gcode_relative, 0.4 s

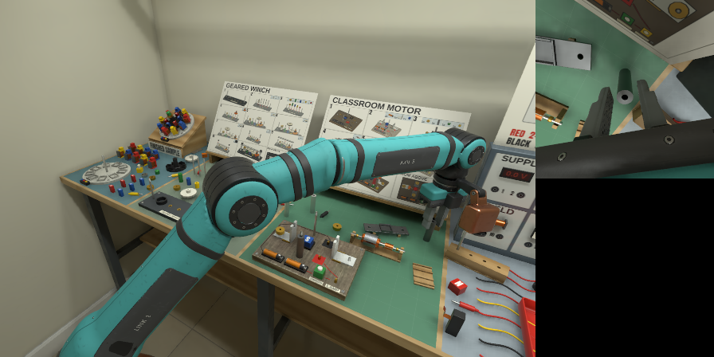R 611 -784 63, 0 0 -100, 48 -88 0, 31. Camera -124 -495 558, 85 21 -49, 25 -97 1

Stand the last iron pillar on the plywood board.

G91 G1 X-0.4 Y-0.5 Z-0.9 A0.1 B0.1 C0.0 S0.0
